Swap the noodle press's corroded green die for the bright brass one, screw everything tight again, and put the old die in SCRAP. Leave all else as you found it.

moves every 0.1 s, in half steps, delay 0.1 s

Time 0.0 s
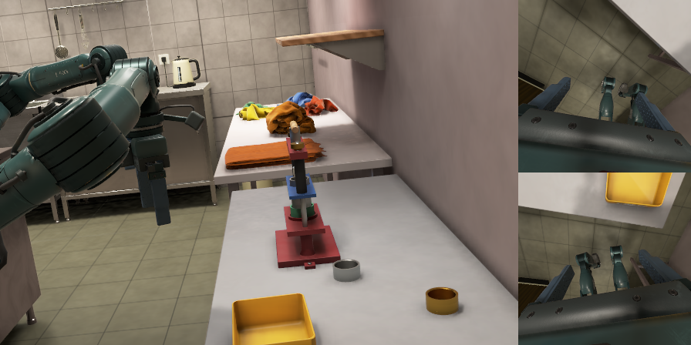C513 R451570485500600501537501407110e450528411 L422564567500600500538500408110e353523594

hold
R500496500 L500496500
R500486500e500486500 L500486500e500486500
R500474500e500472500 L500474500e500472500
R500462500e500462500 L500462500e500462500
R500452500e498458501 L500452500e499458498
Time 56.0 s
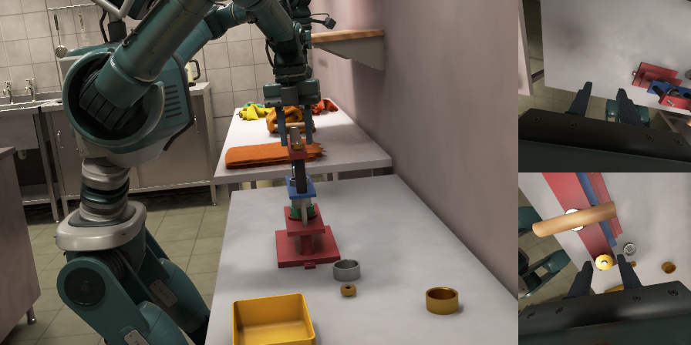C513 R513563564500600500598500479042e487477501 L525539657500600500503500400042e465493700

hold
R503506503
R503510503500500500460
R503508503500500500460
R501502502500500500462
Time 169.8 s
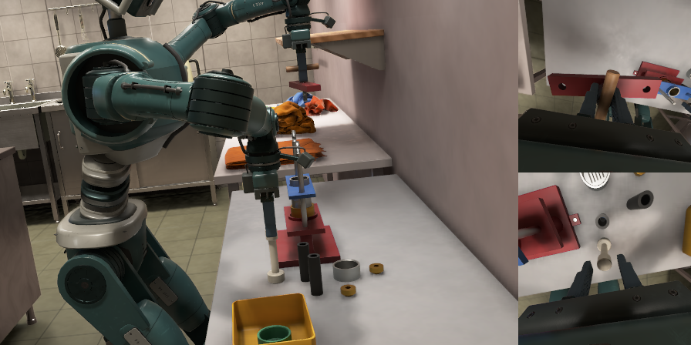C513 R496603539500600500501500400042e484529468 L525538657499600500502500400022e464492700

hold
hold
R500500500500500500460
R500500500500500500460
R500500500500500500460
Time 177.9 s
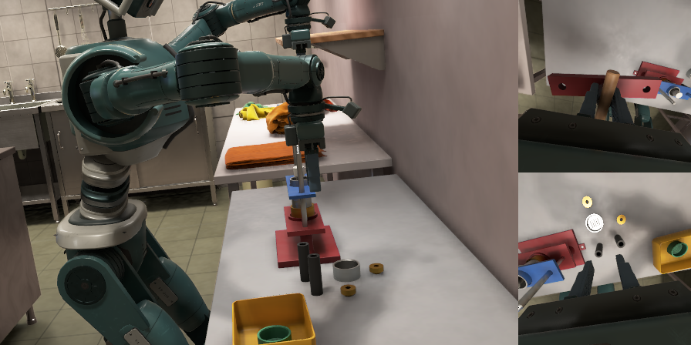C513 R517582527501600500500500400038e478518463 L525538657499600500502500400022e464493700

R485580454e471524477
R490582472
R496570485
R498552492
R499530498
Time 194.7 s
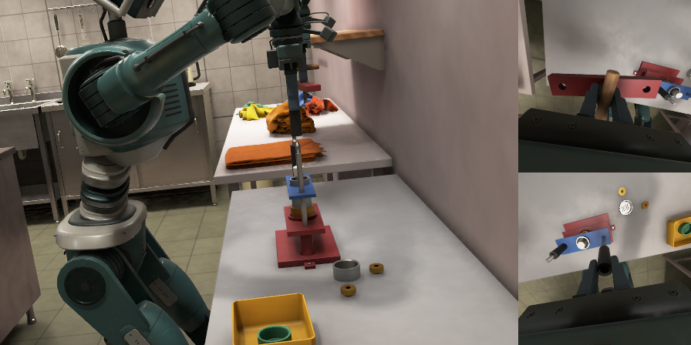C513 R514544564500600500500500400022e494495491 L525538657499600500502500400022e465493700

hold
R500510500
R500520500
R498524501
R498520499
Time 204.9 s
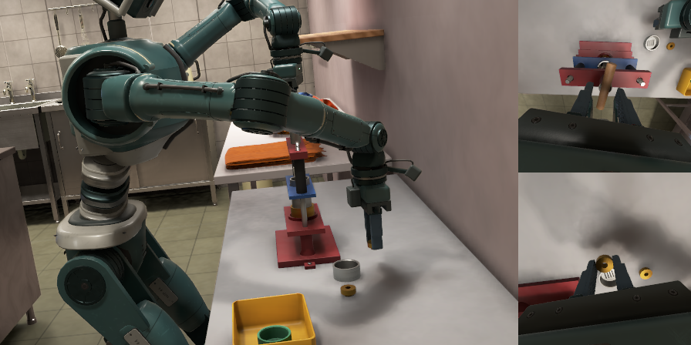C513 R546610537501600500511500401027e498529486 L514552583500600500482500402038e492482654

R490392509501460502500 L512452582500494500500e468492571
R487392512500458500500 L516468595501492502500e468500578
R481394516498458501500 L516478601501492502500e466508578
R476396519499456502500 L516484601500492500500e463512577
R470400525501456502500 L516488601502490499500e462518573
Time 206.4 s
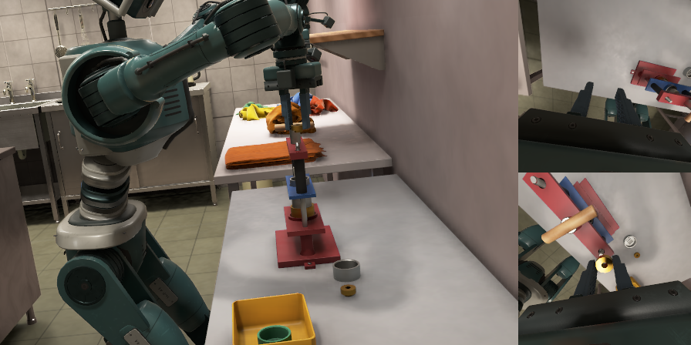C513 R514555563500600500591500458027e497501490 L524538656500600499502499400038e464493700

R500502500
hold
hold
R501508502
R501516502
R498520501
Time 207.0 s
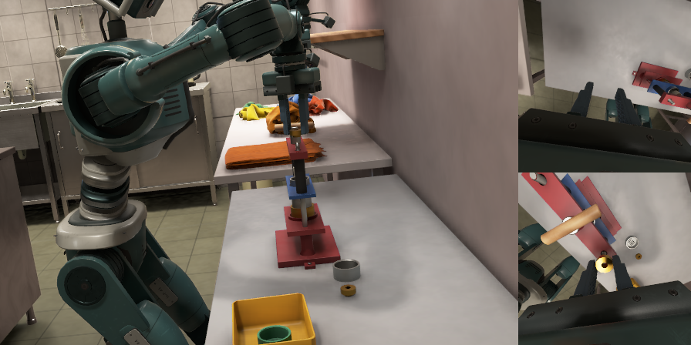C513 R514558564500600500591500459027e497503491 L525538657500600499502499400038e464493701

R498520501
R500520500
R500516500
R500510500
hold
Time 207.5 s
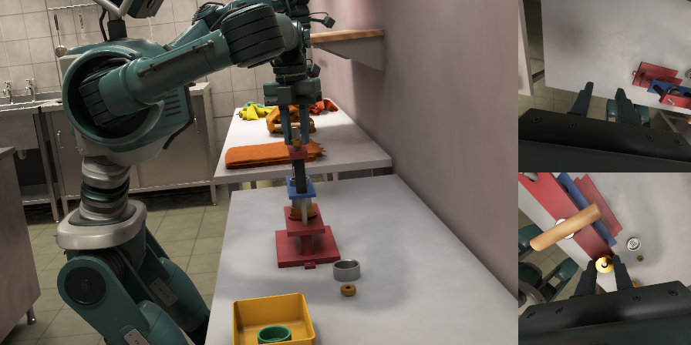C513 R513563564500600500591500459027e498505491 L525538657500600499502499400038e464493701

hold
hold
R500502500500546500500
R500502500500592500500e496486501
R500502500500610500500
R499502498500612500500
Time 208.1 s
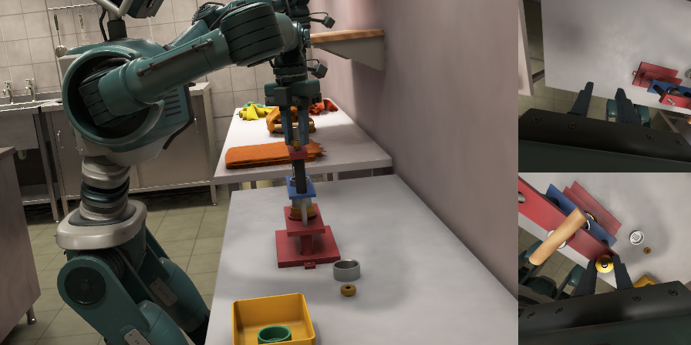C513 R513563564500600500566500424027e497503491 L525538657500600499502499400038e464493701

R499502498500612500500e494480502
R501502498499612498500
R501502498499610498500
R501502498500610500500e493480504
R501502498500610500500
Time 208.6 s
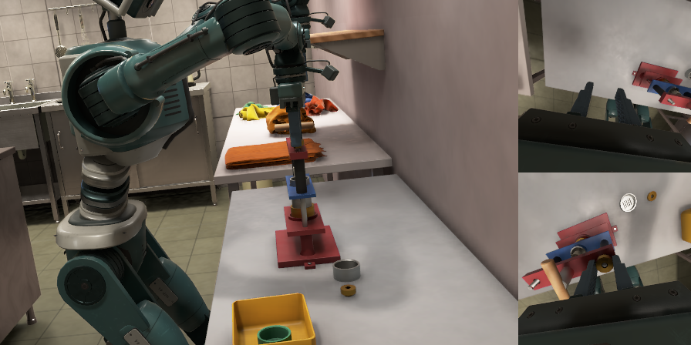C513 R513563564500600500468500405027e496498492 L525538657500600499502499400038e464493701

R501502498499610498500
R501502498499610498500
R501502498499612498500e492474508
R501502498498612499500
R501502498498610499500
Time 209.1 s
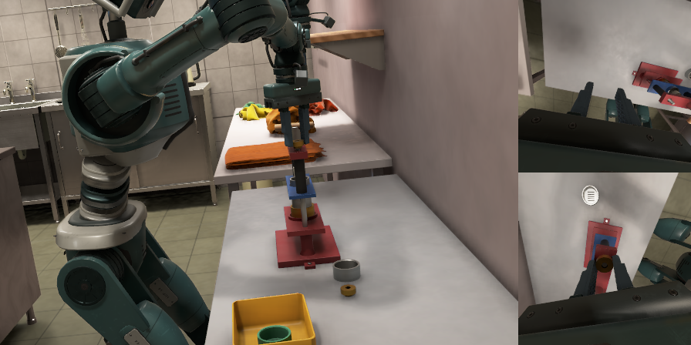C513 R513563564500600501402500479027e494492493 L525538657500600499502499400038e464493701

R501502498499610498500e490474509
R501502496499610498500
R501502496498610499500
R501502496498610501500e488470516
R501502496498612499500
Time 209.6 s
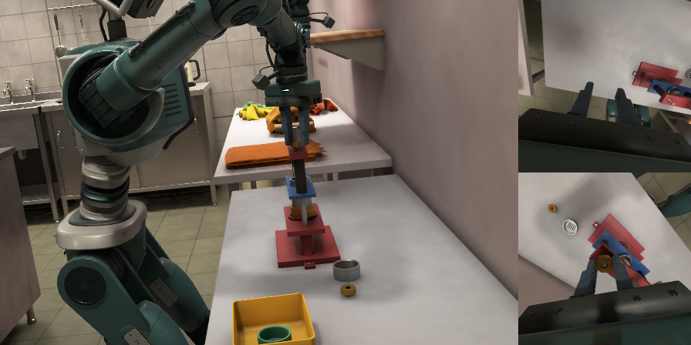C513 R514563564500600501431499573027e491485496 L525538658500600499502499400038e464493701

R501502496498612499500
R501500496498610501500
R501500496498610501500e486466523
R501500496498610501500
R501500496498610501500
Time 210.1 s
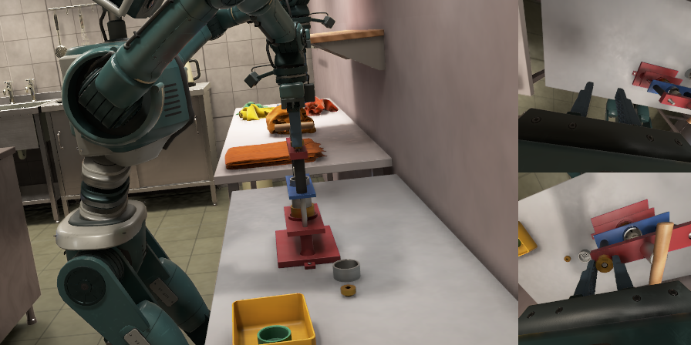C513 R514563564500600501527499596027e487477500 L525538657500600499502499400038e464493701

R501500496498612501500
R501500496498612501500e489480520
R503500495498610501500
R503500495498602501500
R503500495498564501500
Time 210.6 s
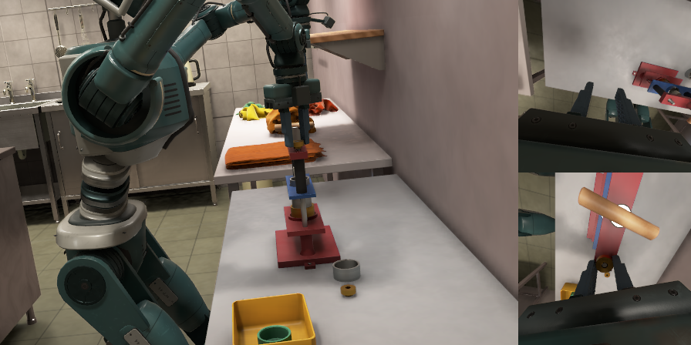C513 R513563564500600501596499527027e483470506 L525538658500600499502499400038e464493701

R503500495498524501500
hold
hold
R503500495498500501510
R503500495498500501508
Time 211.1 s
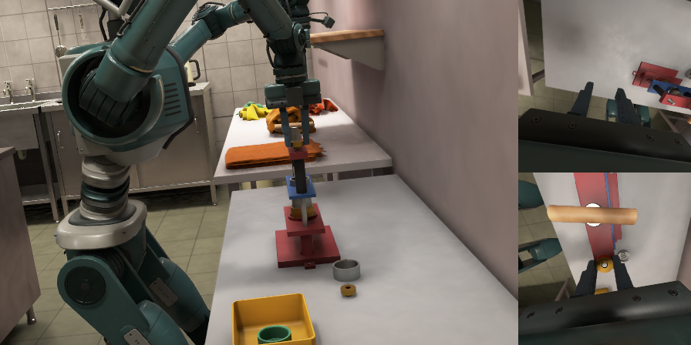C513 R513563564500600501600499507028e483469507 L525538658500600499502499400038e464493701

hold
hold
R499500502500492500500
R501500502500456500500
R500500500500416500500
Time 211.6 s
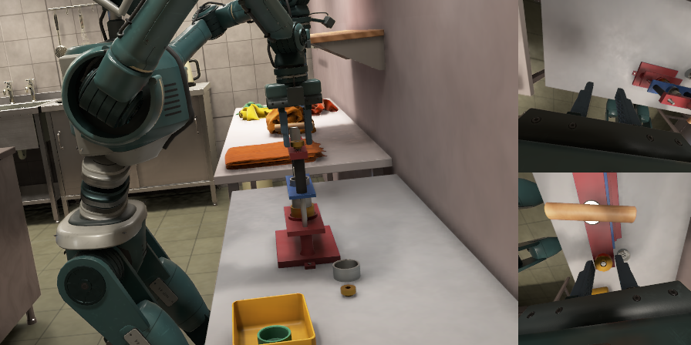C513 R514563564500600500599500513035e484471506 L525538657500600499502499400038e464493701

R500500500500398500500
R500500500500396500500
R500500500498396501500
R500500500500394500500
R500500500501394502500
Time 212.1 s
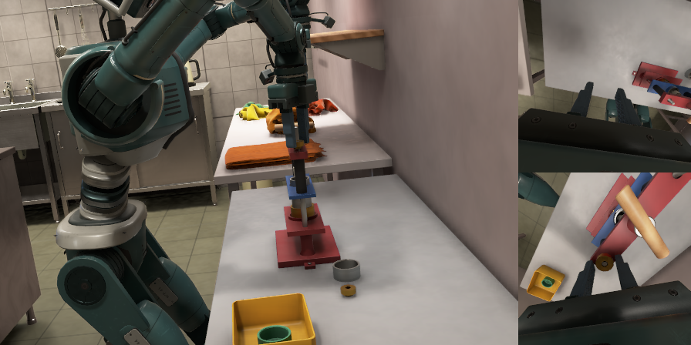C513 R514563564500600500547500588035e489479499 L525538657500600499502499400038e464493701

R500500500501396502500
R501500502500396500500
R501502502500396500500e509524489
R498502501500396500500
R500500500500394500500
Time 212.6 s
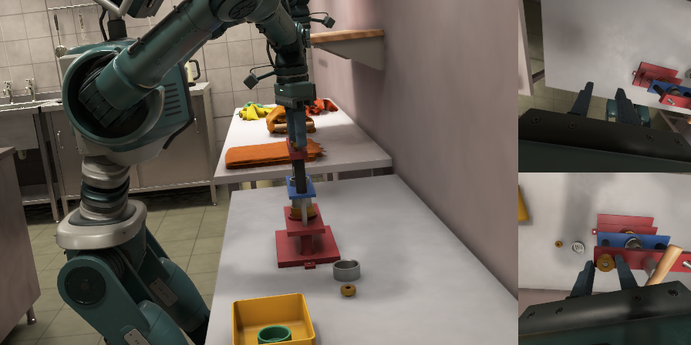C513 R514563564500600500453500588035e492487495 L525538657500600499502499400038e464494701

R500500500500394500500
R500500500501396502500e509520493
R500500500501396502500
R500500500500394500500
R500502500500394500500
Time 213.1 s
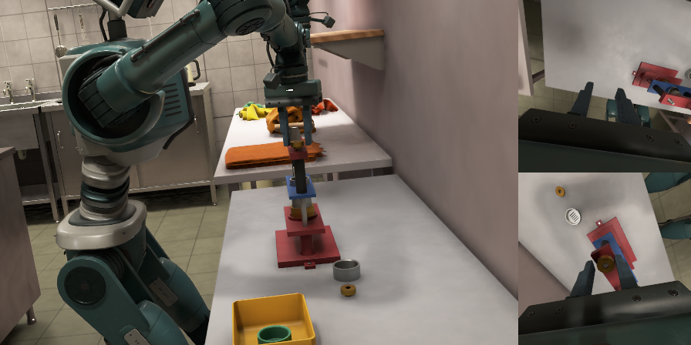C513 R514563564500600500401500510035e495494493 L525538657500600499502499400038e464493701

R500500500500396500500e505516496
R500500500500396500500
R498500501500394500500
R500500500500394500500
R500500500499396502500e506514498
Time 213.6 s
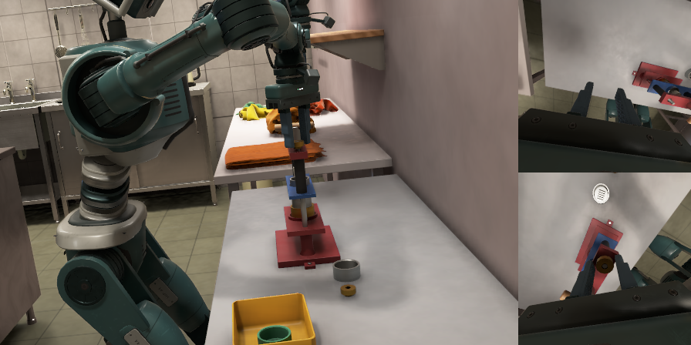C513 R514563564500600500437501422035e496500491 L525538657500600499502499400038e464493701

R500500500499396502500
R501500502500396500500
R500500500500396500500e503514497
R500500500500394500500
R500500500500394500500
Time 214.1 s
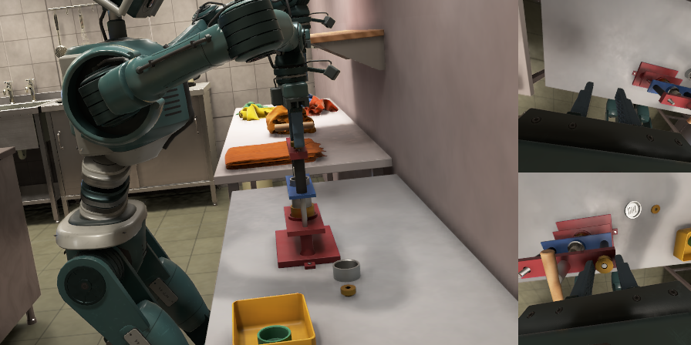C513 R514563564500600500529500404035e497504491 L525538657500600499502499400038e464493701

R500500500500402500500
R500500500500438500500
Re499494502
hold
R500500500500500500465
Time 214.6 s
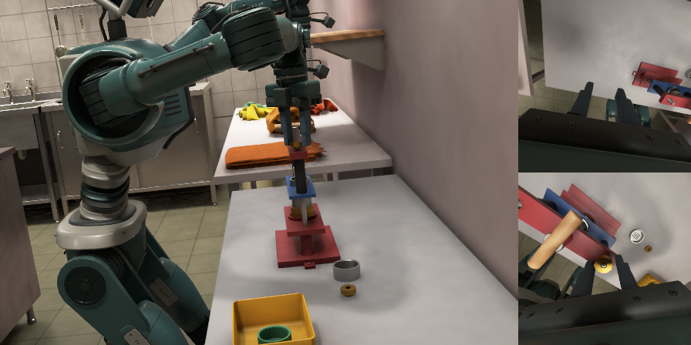C513 R514563564501600500576500435035e498505491 L525538657500600500502499400038e464493701

hold
hold
hold
R501500498500508500500
R501500498500548500500
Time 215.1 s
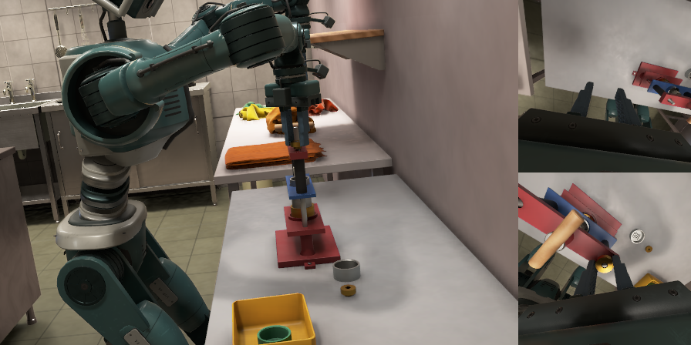C513 R514563564500600501576500436027e498505491 L525538657500600499502499400038e464493701

R501500498500588500500
R501500498500608500500
R501500498500612500500e495480504
R501500498500612500500
R501500498500612500500
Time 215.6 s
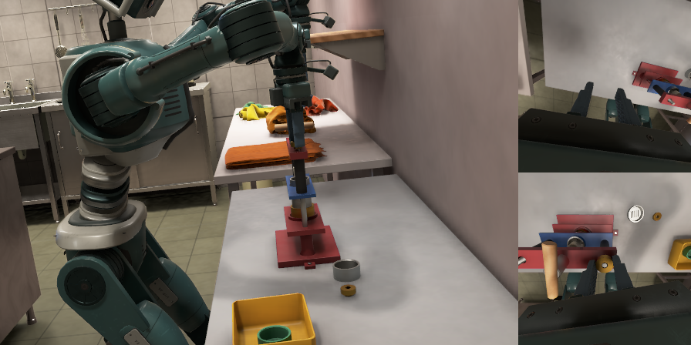C513 R513563564500600501503501400027e497502491 L525538657500600499502499400038e464493701

R501500498500614500500e495480504
R501500498500614500500
R501500498499612498500
R503500497499612498500e493478506
R503500497500614500500
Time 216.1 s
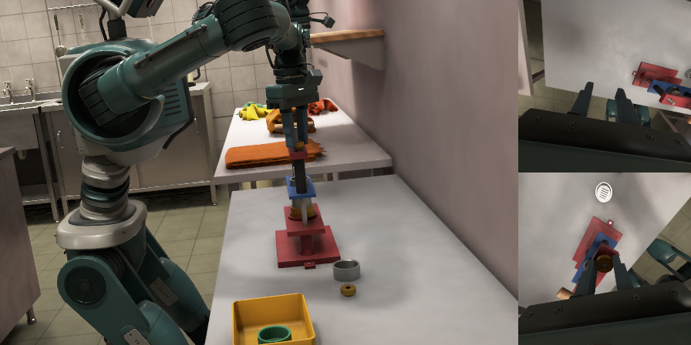C513 R513563564500600501415500447027e496497492 L525538657500600499502499400038e464493701

R503500497499614498500
R501500498498612499500e490472509
R501500498498612501500
R501500498499614498500
R503500497499614498500e490472509
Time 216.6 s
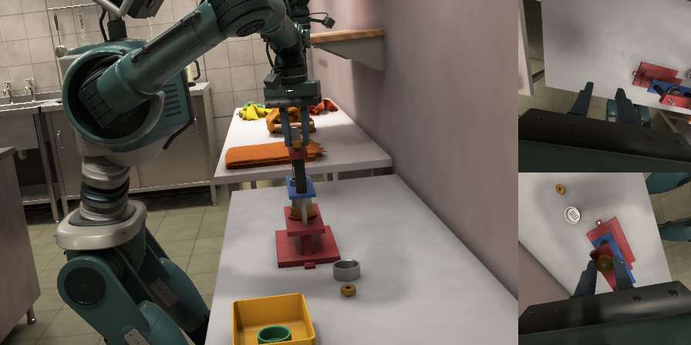C513 R514563564500600501411500546027e493491494 L525538658500600499502499400038e464493701

R503500497498612501500
R503500497498612499500
R501500498498614499500e485468514
R501500496498614499500
R503500495498612499500
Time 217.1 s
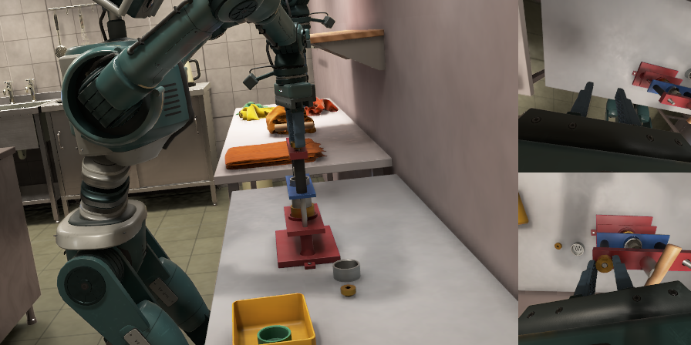C513 R514563564500600501495499600027e490483497 L525538657500600499502499400038e464494701

R503500495498612499500e485466521
R503500495498614499500
R503500495498612501500
R503500495498612501500
R503500495498612499500e478462533
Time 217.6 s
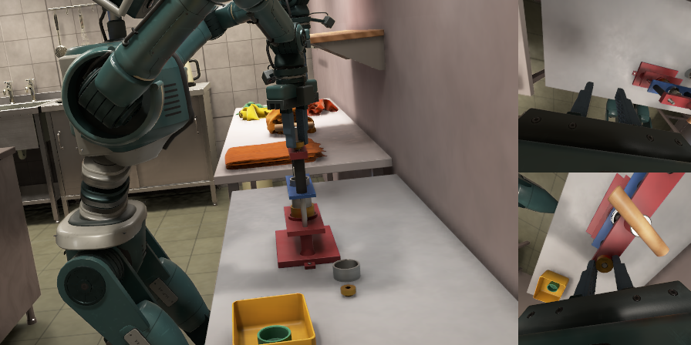C513 R513563564500600501583499556027e486475502 L525538658500600499502499400038e464493701

R503500495498614501500
R503500495498606501500
R503500495498568501500
hold
hold
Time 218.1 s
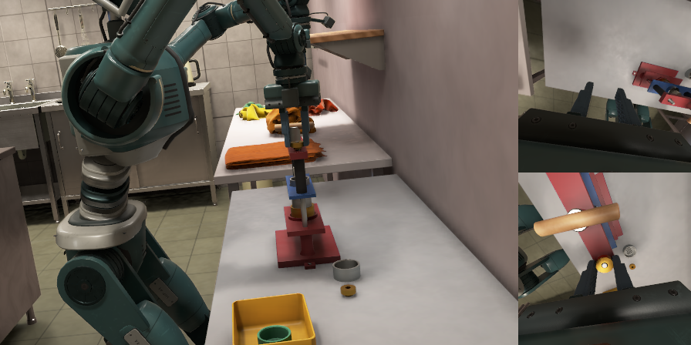C513 R513563564500600501598500479027e482469508 L525538658500600499502499400038e464493701

hold
R503500495498502501510
R503500495498502501508
hold
hold
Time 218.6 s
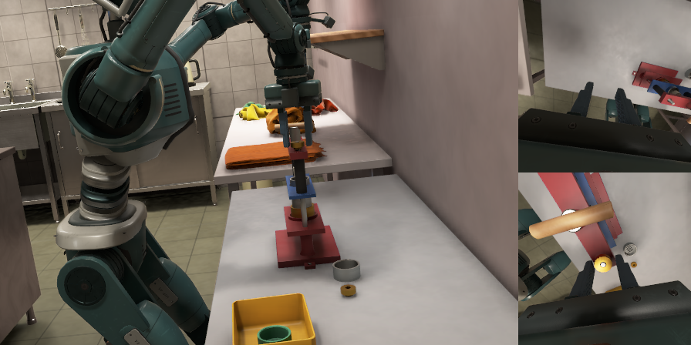C513 R514563564500600500597500477035e482469508 L525538657500600500502500400038e464493701

R498500501500474500500
R500500500500430500500
R500500500500402500500
R500500500500392500500
R500500500500390500500
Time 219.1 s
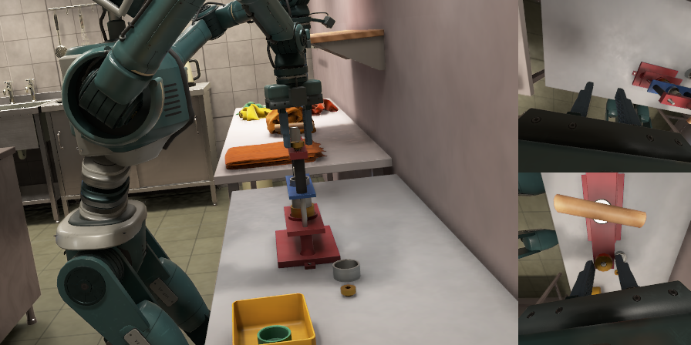C513 R514563564500600500591500540035e486474503 L525538657500600499502499400038e464493701

R500500500500390500500
R501500502500390500500
R501502502500390500500e515528486
R500500500500390500500
R500500500498390501500
